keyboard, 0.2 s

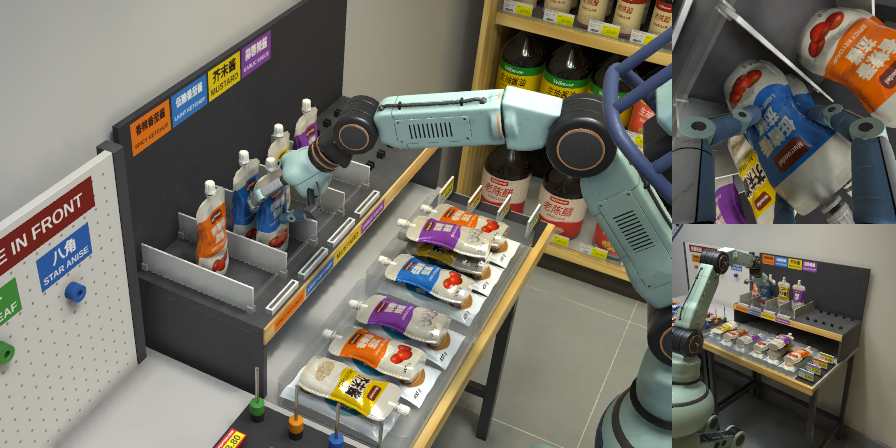R -76 941 1320, -58 79 20, -75 -61 25, 54, tips 0 -35 147, 30 18 146, -30 18 147. Base. Camera 1214, 3 60 80, 100 -4 0

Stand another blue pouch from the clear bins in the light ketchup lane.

> index 2 0 0 middle 0 -2 0
